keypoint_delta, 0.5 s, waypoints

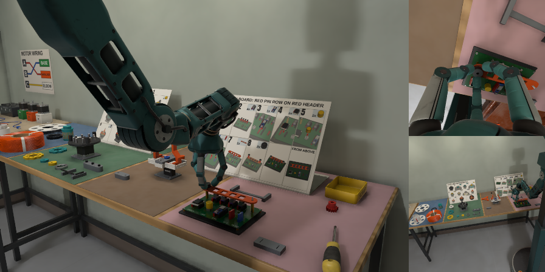R 1 351 875, 0 100 0, 66 0 -75, 19, tips 0 -14 151, 18 10 154, -17 10 153. Base. Camera 414, 0 24 97, 100 2 0

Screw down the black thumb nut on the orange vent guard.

R500500497528501490470500506t500507496i480488488m518489490 B500500500
